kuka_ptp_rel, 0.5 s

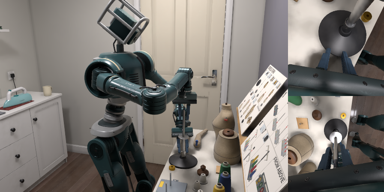R joints 81 26 -79 112 -95 100 156, 381 -56 1036, 0 0 -100, -95 -31 1, 24. L joints 38 35 -77 110 -136 54 3, 366 12 823, 19 -50 -85, -93 -37 1, 30. Torso joints 463. Base. Camera 607 -1141 1437, -36 90 -26, 93 36 -2

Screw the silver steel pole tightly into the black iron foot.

R: PTP_REL {A1 1.00, A2 0.18, A3 -1.17, A4 -0.10, A5 0.70, A6 -1.03, A7 -60.22}
L: GRIP(29.7)
